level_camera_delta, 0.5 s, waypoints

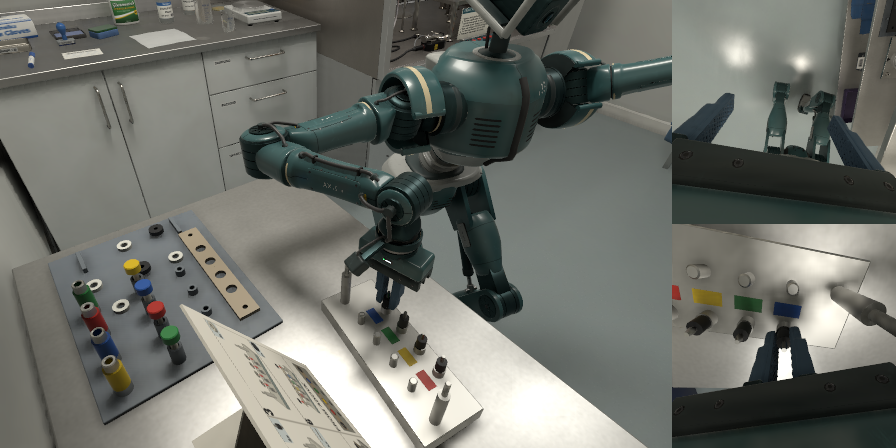R 103 542 466, -1 100 0, -79 0 61, 15. L 642 316 662, 0 100 0, -94 0 -35, 110. Base. Camera 606, 2 63 77, 100 -3 0

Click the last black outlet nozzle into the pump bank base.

R500507500500500500485 L500500499500500500500 B500500500
